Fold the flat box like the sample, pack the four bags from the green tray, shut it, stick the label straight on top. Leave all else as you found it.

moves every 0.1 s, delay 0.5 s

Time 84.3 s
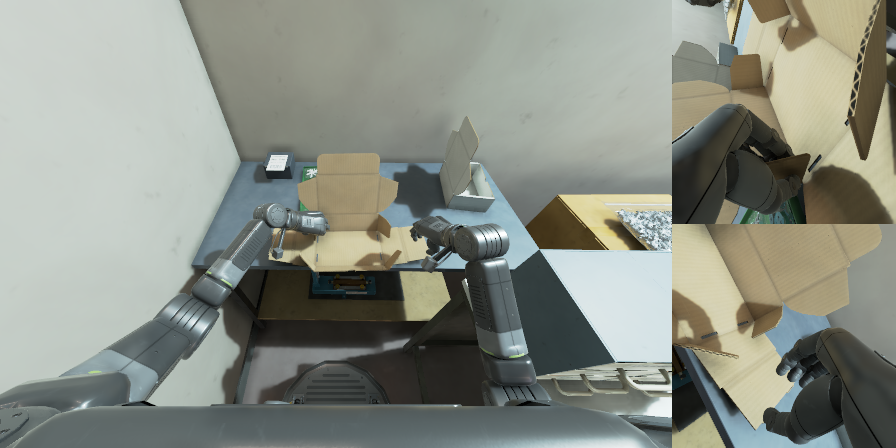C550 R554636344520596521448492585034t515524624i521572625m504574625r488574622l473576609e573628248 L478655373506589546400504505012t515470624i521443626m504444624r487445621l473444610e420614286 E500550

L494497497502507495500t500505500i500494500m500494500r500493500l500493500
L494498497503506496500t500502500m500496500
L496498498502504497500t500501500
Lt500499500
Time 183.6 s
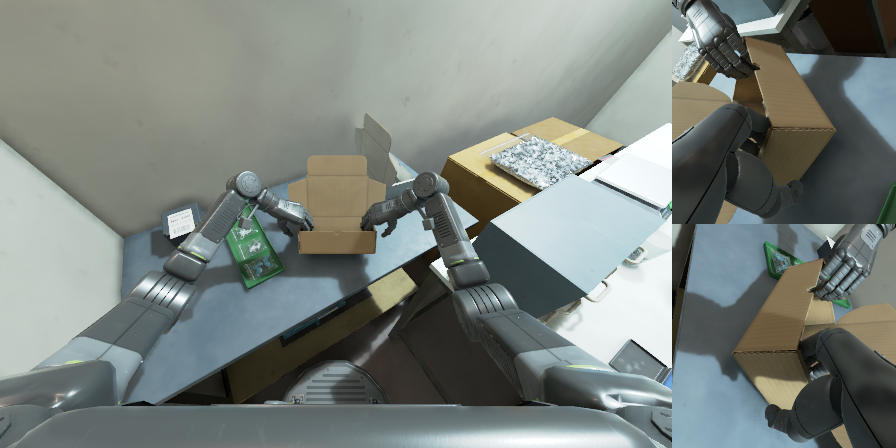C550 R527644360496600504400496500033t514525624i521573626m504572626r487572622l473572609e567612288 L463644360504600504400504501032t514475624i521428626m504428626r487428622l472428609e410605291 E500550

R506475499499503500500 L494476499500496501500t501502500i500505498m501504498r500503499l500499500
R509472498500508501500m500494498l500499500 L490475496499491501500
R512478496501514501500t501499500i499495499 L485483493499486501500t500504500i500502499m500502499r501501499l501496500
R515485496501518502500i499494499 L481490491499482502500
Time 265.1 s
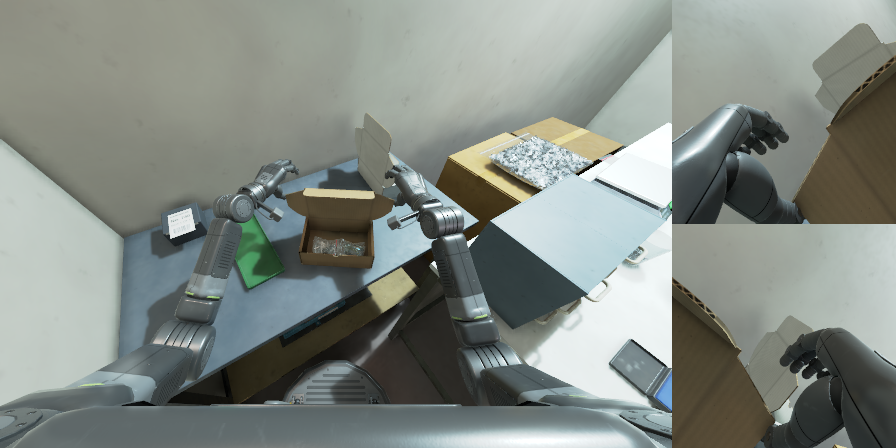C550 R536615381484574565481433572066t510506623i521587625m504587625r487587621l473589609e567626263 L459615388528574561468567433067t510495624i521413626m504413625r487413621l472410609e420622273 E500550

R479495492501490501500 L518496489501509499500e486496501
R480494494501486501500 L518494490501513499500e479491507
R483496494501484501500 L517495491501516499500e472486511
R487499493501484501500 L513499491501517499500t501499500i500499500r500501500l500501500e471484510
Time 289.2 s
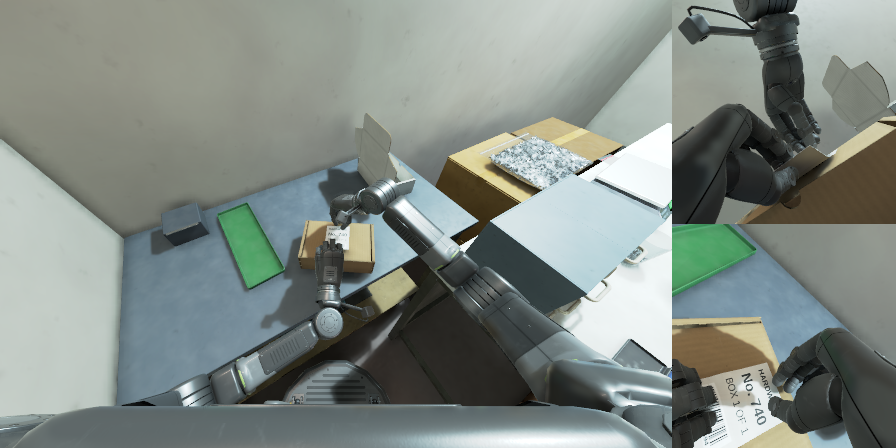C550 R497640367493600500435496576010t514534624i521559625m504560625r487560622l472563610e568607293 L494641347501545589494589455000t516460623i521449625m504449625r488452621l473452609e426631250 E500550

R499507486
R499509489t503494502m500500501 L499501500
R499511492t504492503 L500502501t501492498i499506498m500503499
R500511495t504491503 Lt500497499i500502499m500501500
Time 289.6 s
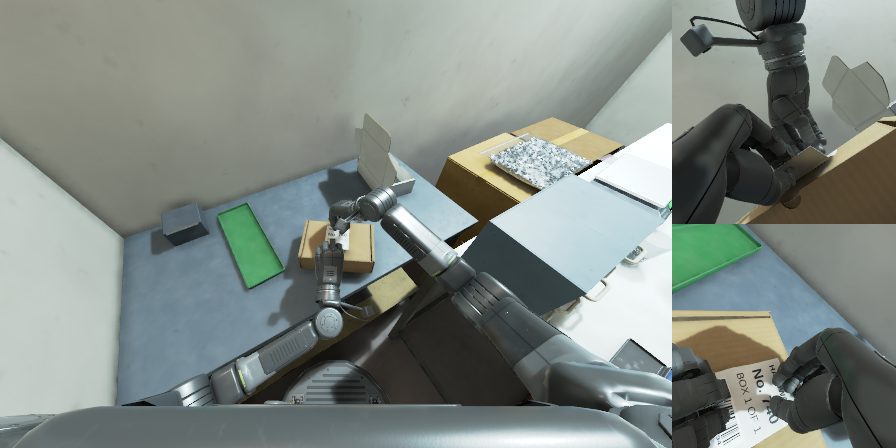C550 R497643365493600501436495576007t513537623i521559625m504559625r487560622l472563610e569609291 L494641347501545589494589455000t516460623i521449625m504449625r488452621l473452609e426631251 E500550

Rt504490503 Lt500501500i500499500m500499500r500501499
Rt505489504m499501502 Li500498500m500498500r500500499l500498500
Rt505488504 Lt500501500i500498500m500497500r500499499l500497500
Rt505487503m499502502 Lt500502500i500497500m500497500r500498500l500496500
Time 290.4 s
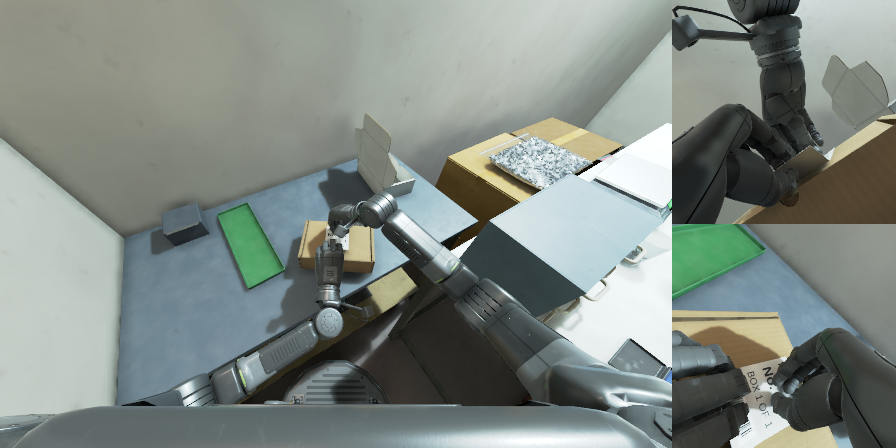C550 R496643362492600502436493576005t515538624i521559625m504558625r487560622l472563610e570611289 L494642347501545589494589455000t516462624i521448625m504447625r488449621l473450609e426631251 E500550

R501512496t501488503 L499500500500500499500t499511501i500496500m500496500r500494501l501493500
L498496501499500493500t499512501i500496500l500495500
Rt499498500i500498499m500500501 L497493501498500486500t498514501i500496500m500496500r500496500l500496500e497500500
Rt499505498i500496499m500498499 L496493499498500482500t498513501r500497500l500497500
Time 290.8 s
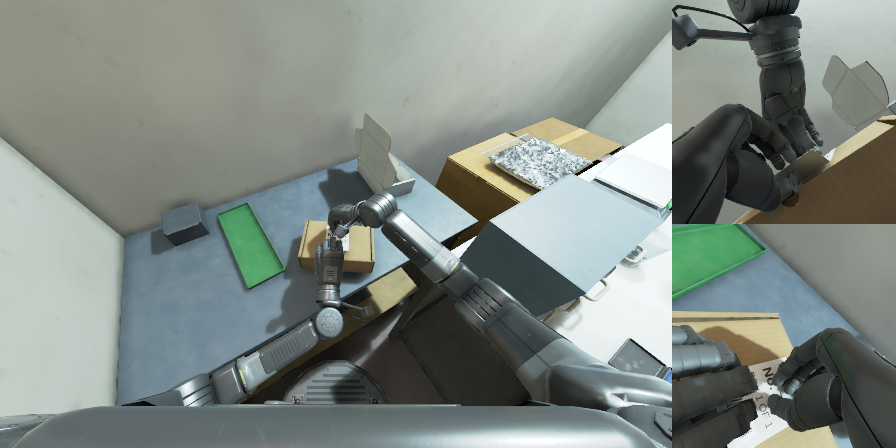C550 R496643362492600502436494576009t517535624i521559625m503559625r487560622l472563610e570611289 L494641348501545589494589455012t516467623i521440625m504439625r488441621l472440609e426631251 E500550

Ri500498499 L495496495499500482500t498510501i500497500m500497500r500497500l500497500
Rt499507499i500498500 L495497490499500486500i500498500l500498500
Rt499509498i500498500m500498500 L497498486499500491500i500498500r500498500l500498500
Rt499508498i500497499m500499500 L497499483499500494500t499503500
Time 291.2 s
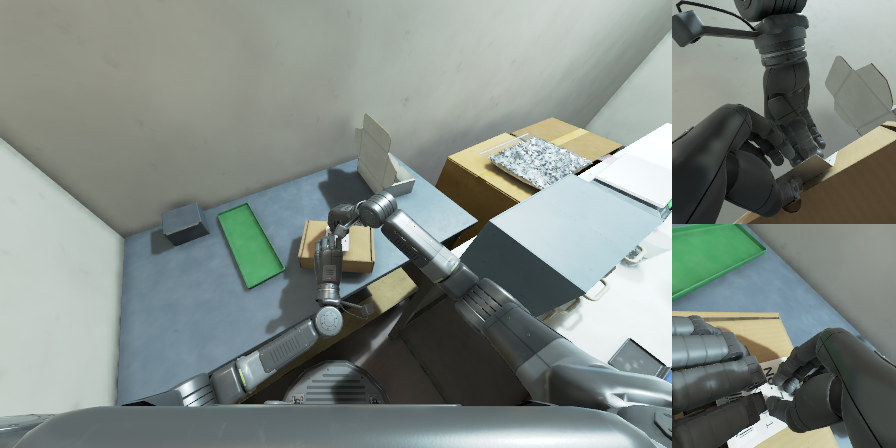C550 R496643362492600502436494576011t517533625i521559625m504560626r487560622l472563610e569611290 L494640348505545589503589454025t516475624i521435625m504435625r488435622l472433609e426631251 E500550

Rt498504499i500499499m500501501 L498499482499500495500i500498500m500499500l500498500
Rt498500500i500502500 L498499481498501495500t499501499i500499500r500499500l500499500
Rt497497501i500503501m500504502r500502501 L499498482498501495500t499500499
Rt497496501 L498499490t500496500
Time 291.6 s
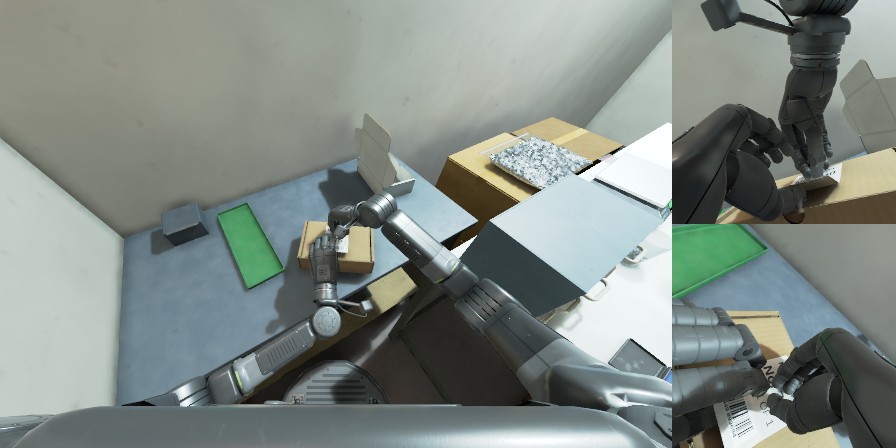C550 R496643361492600501435494576002t518539623i521556624m504556623r487560622l472563610e569611289 L492638346514544589521586454035t514482625i521433625m504433625r488432622l472430609e425631249 E500550

L499500498500500499500t501493500
Lt501493500
Rt498496502i500503501
hold
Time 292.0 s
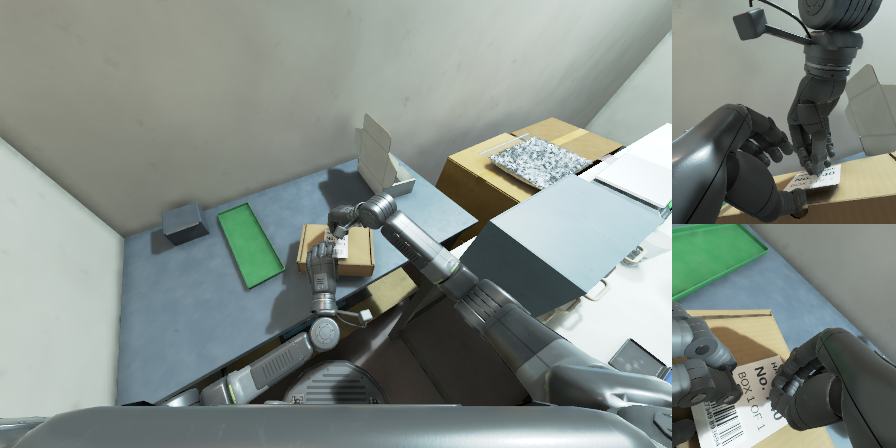C550 R496643362492600502435494576000t518542622i521555623m504554623r487559621l472563610e570611289 L492638339517545588527584452037t514483624i521431625m504432625r487431622l472429609e423631244 E500550

hold
hold
Rt498495502 L500501503
Rt497494502m500504502 L500501504
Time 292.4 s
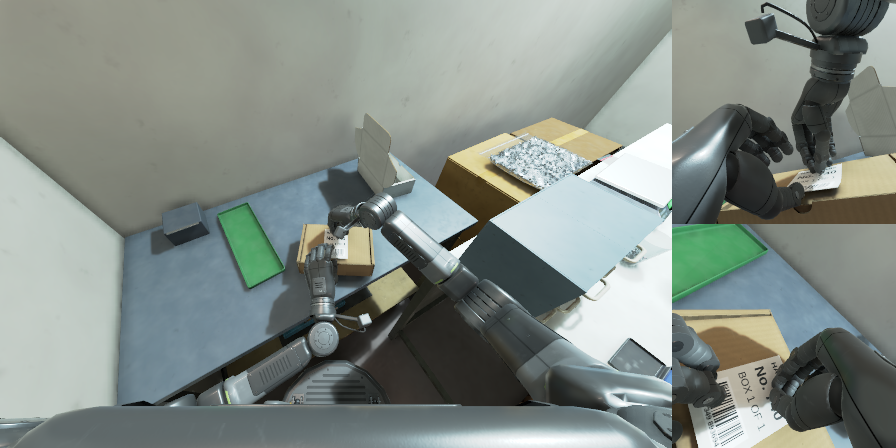C550 R496643362492600502435494576000t518542622i521555623m505554623r487559621l472563610e570611289 L491638338518544588527584452030t515476624i521431625m504432625r487431622l472429609e422631243 E500550

hold
Rt497493502i500503501
hold
hold
R501509495499499499500 L485496495500499506500t500501500i500499500m500499500r500499500l500499500
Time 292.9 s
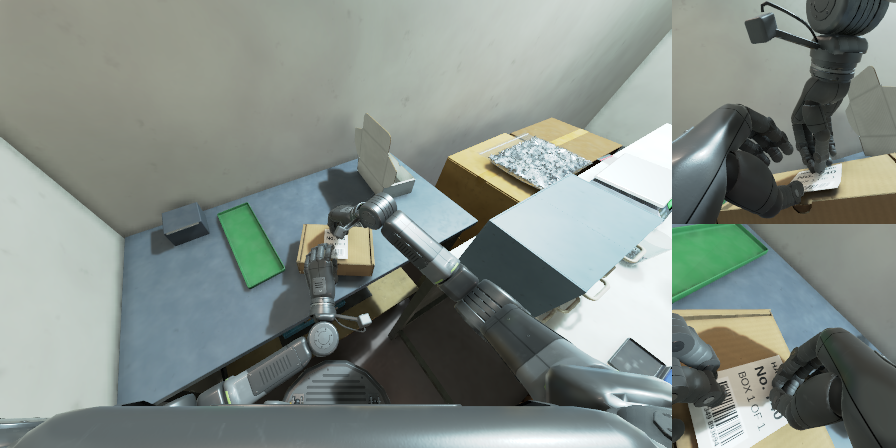C550 R496643362492600502435494576000t518542622i521556624m505555623r487559621l472563610e570611289 L491638338518544588527584452029t515476624i521431625m504432625r487431622l472429609e423631244 E500550

R500507489 L470492491500497511500t500502500i500497500m500497500r500498500l500498500e472494490
R499506485498498499500t498494502i500502501 L462488496500495513500
R498505483t499496501 L464485505499494512500t500503500i500497500m500497500r500497500l500497500
R499505481i500499500 L466484514498492511500i500498500m500497500l500497500
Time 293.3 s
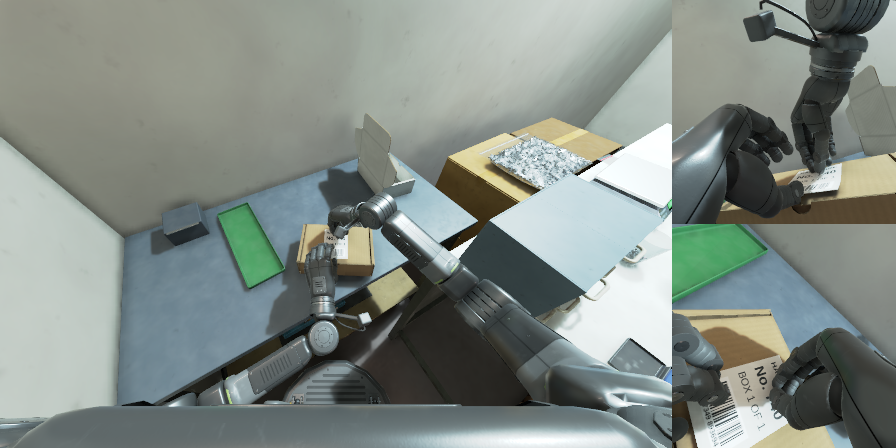C550 R496643362492600502435494576000t518542622i521556624m505555623r487559621l472563610e570611289 L491638339518544588527584452029t515476624i521431625m504432625r487431622l472429609e423631244 E500550

R499504479499499500500 L468484520497491510500t500503500i500498500r500497500l500497500
R500504479 L468483523497490510500t500503500i500497500m500497500r500497500l500497500
R500504479t501499501 L471484521497490509500
R500503479m500500501 L481489513
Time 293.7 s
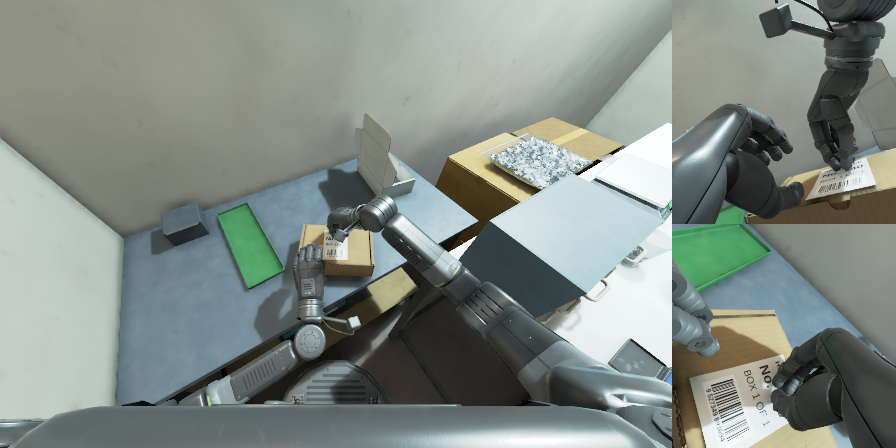C550 R495643358493600501434494575002t515541622i521558625m505557624r487560622l472563610e571612287 L479634337507546588517587453034t515477624i521429625m504429625r487429622l472427609e413629240 E500550

R500501479 L493495505500498502500
R500493485 L499499500
R503483494t500498500
R513474506t499495501i500502501m500502501 L501500499
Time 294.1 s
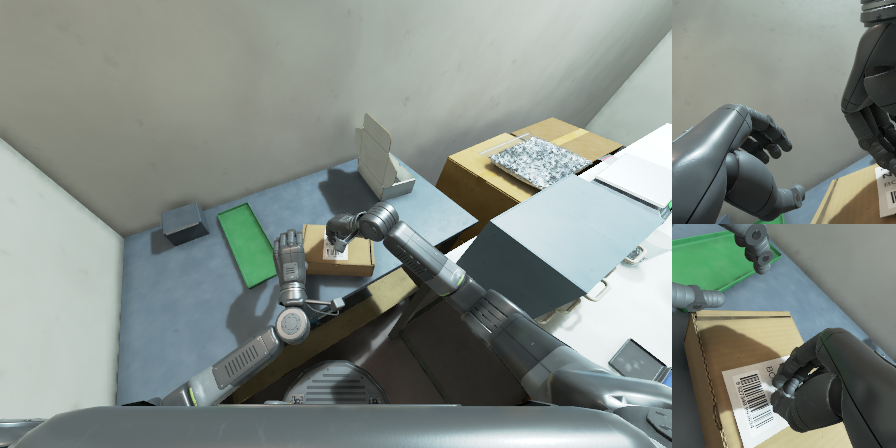C550 R495643350492600501433494574003t515539622i521557625m504558624r487560622l472563610e574614283 L465628345489550586511587451040t515481624i521426625m504426625r487425622l472423609e410628242 E500550

R525472515499502499500t499493501i500505501m500504500r500502500l500502500
R532474520498507499500m500504500r500503500l500503500
R534478522498511499500l500502500
R533481523497515499500t500495500i500505500m500505500r500505500l500505500
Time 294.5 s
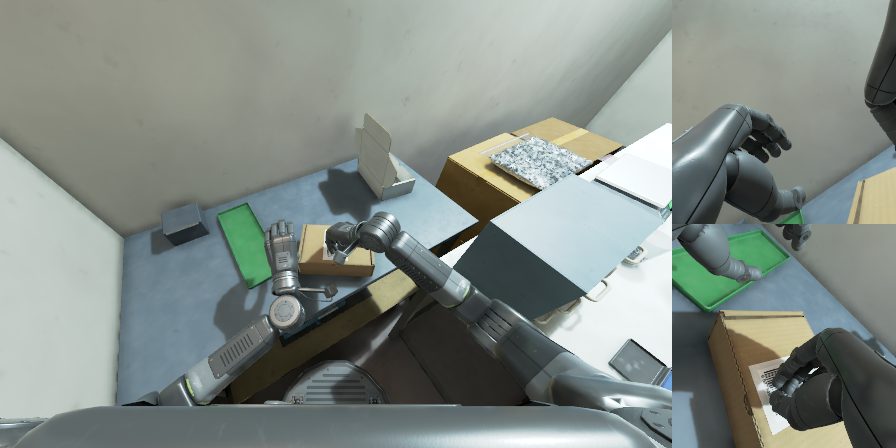C550 R494642343493600501433495574004t516539623i521557625m504558625r487560622l472563610e575615281 L461626347484550585509587451042t515481624i521425625m504425625r487424622l472423609e410628243 E500550

R533482524497517499500t500497500i500502500m500502500r500502500l500502500
R532482524497517499500t500493500i500507500m500507500r500507500l500507500
R531483522497516499500
R519489514498511499500
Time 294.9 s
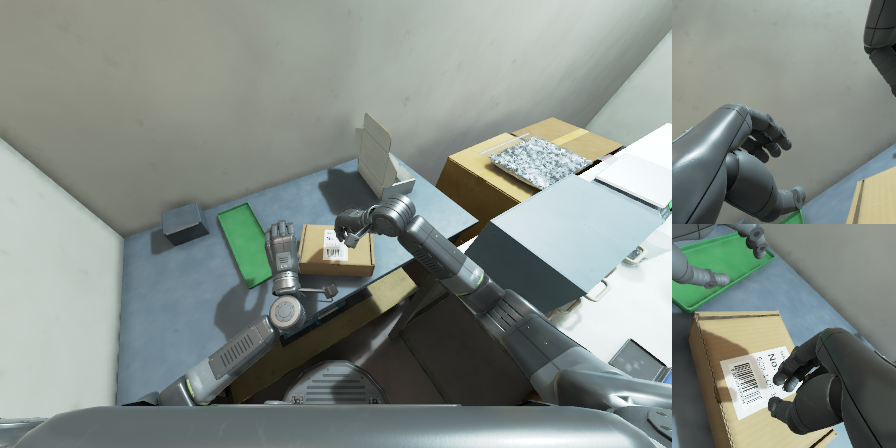C550 R505631349493600499438496578014t515532624i521562626m504562625r487562622l473565610e580610285 L461626347484550585509587451042t515481624i521425625m504425625r487424622l472423609e410628243 E500550

R507495505
hold
hold
hold
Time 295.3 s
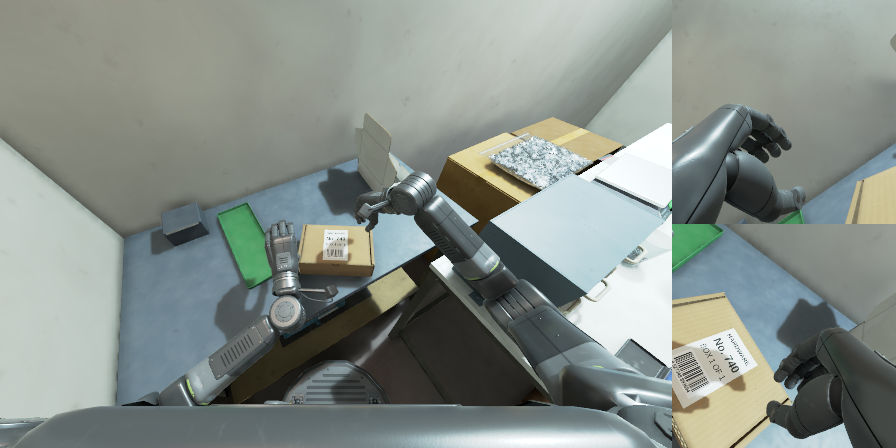C550 R518624359494600496458501591025t514527624i521567626m504567625r487568622l472570610e583605288 L461626347484550585509587451042t515481624i521425625m504425625r487424622l472423609e410628243 E500550

hold
hold
L500498498
hold
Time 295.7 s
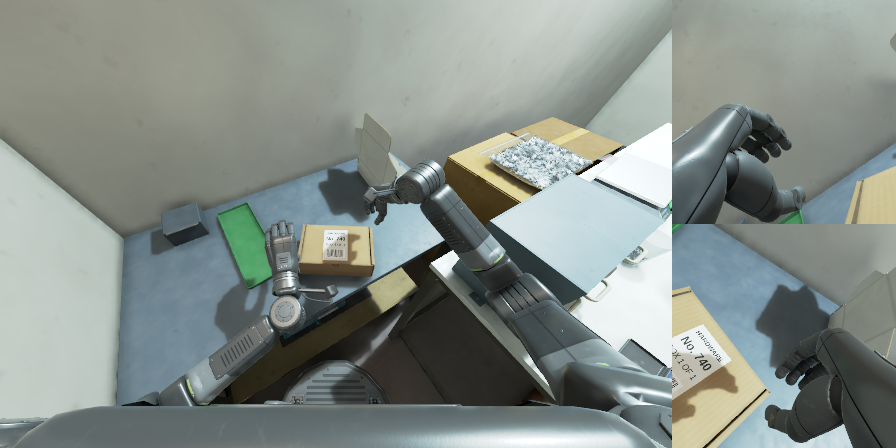C550 R522622362495600495464502593030t514524624i521570626m504570625r487571622l473573610e583604289 L461626347484550585509587451042t515481624i521425625m504425625r487424622l472423609e410628243 E500550

hold
hold
hold
hold
hold
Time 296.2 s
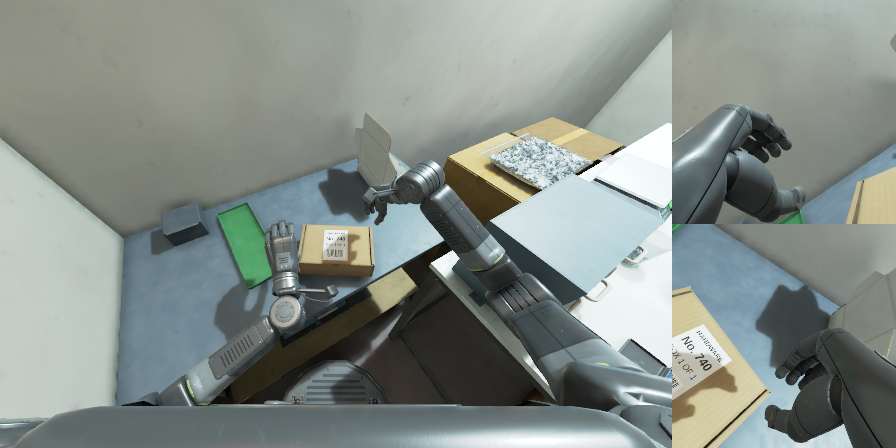C550 R522622362495600496464502593030t514524624i521570626m504570625r487571622l473573610e583605289 L462626346484550585509587451042t515481624i521425625m504425625r487424622l472423609e410628243 E500550

hold
hold
hold
hold
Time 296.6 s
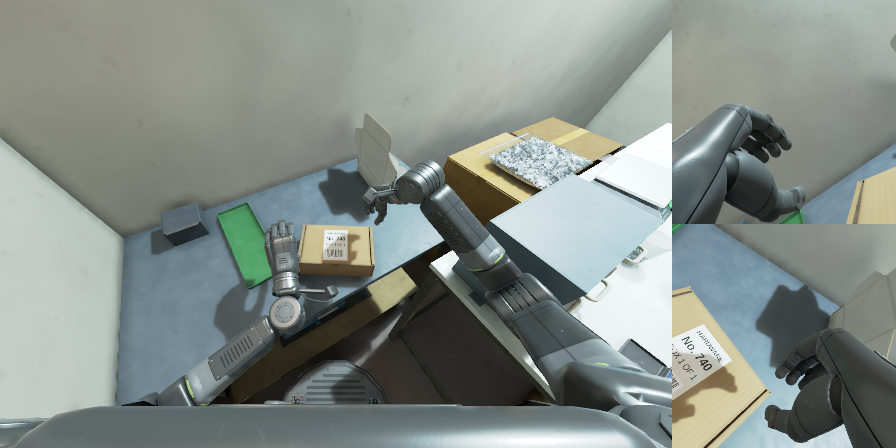C550 R522622362495600496464502593030t514524624i521570626m504570625r487571622l473573610e583605289 L462626346484550585509587451042t515481624i521425625m504425625r487424622l472423609e410628243 E500550

hold
hold
hold
hold
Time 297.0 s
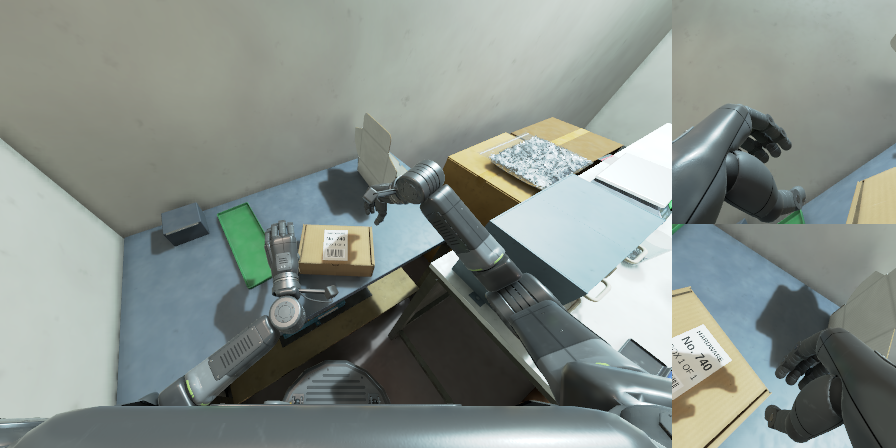C550 R522622362495600496464502593030t514524624i521570626m504570625r487571622l473573610e583605289 L462626346484550585509587451042t515481624i521425625m504425625r487424622l472423609e410628243 E500550

done
